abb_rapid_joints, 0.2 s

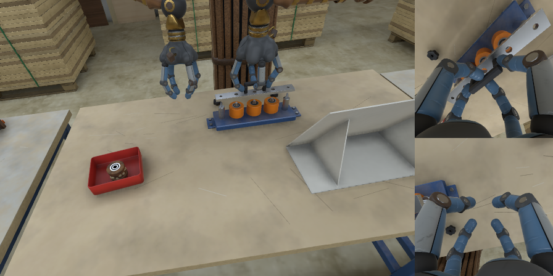R joints 67 100 -109 139 65 -67 -142, 534 -288 131, 28 -2 -96, -73 -65 -19, 52, tips 0 -36 179, 36 0 179, 0 36 179, -35 0 179. L joints 25 85 -93 115 85 -89 8, 548 -22 150, -1 1 -100, -13 99 1, 73, tips 0 47 179, 14 1 166, 0 -46 179, -15 1 167. Torso joints 387. Base. Camera 1288 -148 612, -72 -6 -69, -1 100 -8
T_ROB_R: MoveAbsJ [66.7,100.4,-109.0,138.8,65.2,-67.0,-142.2], vmax, fine, tool0;
T_ROB_R: g_MoveTo 51.5;
T_ROB_R: Set_thumb [0.0,-35.5,178.7];
T_ROB_R: Set_index [35.7,-0.1,179.1];
T_ROB_R: Set_middle [0.2,35.6,178.9];
T_ROB_R: Set_ring [-35.3,-0.1,178.9];
T_ROB_L: MoveAbsJ [24.9,85.5,-93.3,114.6,84.5,-89.2,7.5], vmax, fine, tool0;
T_ROB_L: g_MoveTo 73.0;
T_ROB_L: Set_thumb [0.0,47.1,179.1];
T_ROB_L: Set_index [13.7,0.7,166.1];
T_ROB_L: Set_middle [-0.5,-45.6,179.0];
T_ROB_L: Set_ring [-15.1,0.7,166.7];
Set_torso [387.5];
Set_base [0.0,0.0,0.0];

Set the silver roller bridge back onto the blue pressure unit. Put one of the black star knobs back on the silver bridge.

T_ROB_R: MoveAbsJ [66.5,100.4,-109.0,138.8,65.3,-67.2,-142.0], vmax, fine, tool0;
T_ROB_R: g_MoveTo 52.1;
T_ROB_R: Set_thumb [0.0,-36.2,178.8];
T_ROB_R: Set_index [36.0,-0.1,179.2];
T_ROB_R: Set_middle [0.2,36.1,179.2];
T_ROB_R: Set_ring [-35.4,-0.1,179.2];
T_ROB_L: MoveAbsJ [24.9,84.8,-93.9,114.6,83.5,-88.7,7.5], vmax, fine, tool0;
T_ROB_L: g_MoveTo 58.4;
T_ROB_L: Set_thumb [-1.0,18.1,168.1];
T_ROB_L: Set_index [6.0,1.8,160.3];
T_ROB_L: Set_middle [0.3,-8.6,163.0];
T_ROB_L: Set_ring [-7.1,1.7,160.8];
Set_base [0.1,0.0,0.0];
